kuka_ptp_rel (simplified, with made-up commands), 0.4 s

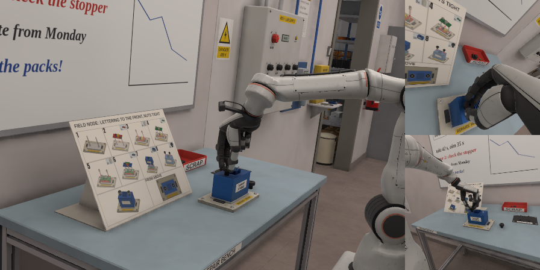R joints -24 -7 107 -59 79 55, 547 96 131, 1 1 -100, 75 -66 1, 17, tips 18 47 176, 34 84 178, 9 87 178, -14 58 82, -30 58 75. Torso joints 358. Base. Camera -67 1358 513, 48 -85 -21, -85 -51 10

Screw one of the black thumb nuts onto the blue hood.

PTP_REL {A1 -1.69, A2 15.63, A3 -17.60, A4 -14.36, A5 37.50, A6 16.69}
GRIP(0.0)
SET_thumb({thumb_x -1.0, thumb_y -4.4, thumb_z 1.2})
SET_index({index_x 1.0, index_y 2.2, index_z 1.4})
SET_middle({middle_x 0.3, middle_y 2.2, middle_z 1.1})
SET_ring({ring_x -0.9, ring_y 1.4, ring_z -0.6})
SET_little({little_x -0.6, little_y 1.0, little_z -2.0})
